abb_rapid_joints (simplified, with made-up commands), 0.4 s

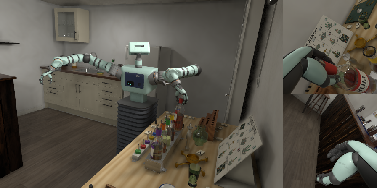R joints 112 99 -117 76 -101 56 -165, 511 -611 1093, 0 0 -100, 87 -50 0, 44, tips 12 11 104, 18 68 105, 3 68 106. L joints -55 112 65 112 108 -113 135, 395 501 1106, -3 6 -100, -36 -93 -4, 21, tips 13 -22 105, 18 -56 105, 4 -55 106. Torso joints 268. Base. Camera 1546 744 1448, -88 -40 -25, -43 90 6
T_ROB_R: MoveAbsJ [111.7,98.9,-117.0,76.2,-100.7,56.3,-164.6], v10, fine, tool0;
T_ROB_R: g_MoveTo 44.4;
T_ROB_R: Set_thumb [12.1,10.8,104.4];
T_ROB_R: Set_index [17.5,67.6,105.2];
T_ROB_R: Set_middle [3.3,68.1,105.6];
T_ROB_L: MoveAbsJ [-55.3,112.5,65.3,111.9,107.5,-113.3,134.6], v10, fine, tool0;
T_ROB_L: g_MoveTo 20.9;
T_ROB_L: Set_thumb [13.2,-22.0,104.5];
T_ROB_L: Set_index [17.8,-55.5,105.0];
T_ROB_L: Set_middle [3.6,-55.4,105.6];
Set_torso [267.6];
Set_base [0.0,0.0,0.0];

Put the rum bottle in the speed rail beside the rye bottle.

T_ROB_R: MoveAbsJ [111.7,99.0,-117.0,76.3,-100.7,56.2,-164.6], v10, fine, tool0;
T_ROB_R: g_MoveTo 44.5;
T_ROB_R: Set_thumb [12.2,10.7,104.4];
T_ROB_R: Set_middle [3.3,68.9,105.6];
T_ROB_L: MoveAbsJ [-47.1,117.4,53.2,115.2,108.3,-110.5,142.5], v150, fine, tool0;
T_ROB_L: g_MoveTo 6.4;
T_ROB_L: Set_thumb [14.9,-41.7,98.4];
T_ROB_L: Set_index [17.1,-44.6,101.3];
T_ROB_L: Set_middle [3.3,-48.1,103.0];
